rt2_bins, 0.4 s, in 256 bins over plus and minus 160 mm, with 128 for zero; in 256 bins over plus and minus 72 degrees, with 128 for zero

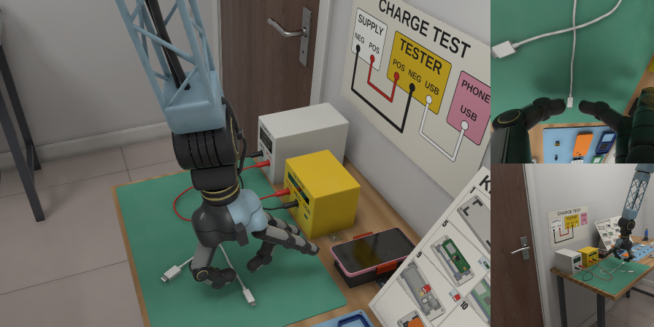R 598 -67 40, 17 -9 -98, 97 21 14, 20, tips 0 -23 157, 30 122 160, 0 21 160, -30 125 157. Camera 480 -601 692, 18 78 -60, 97 -22 0

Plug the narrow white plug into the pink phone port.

0 128 128 128 128 128 128 221 128 128 128 128 128 128 128 128 128 128 128 128
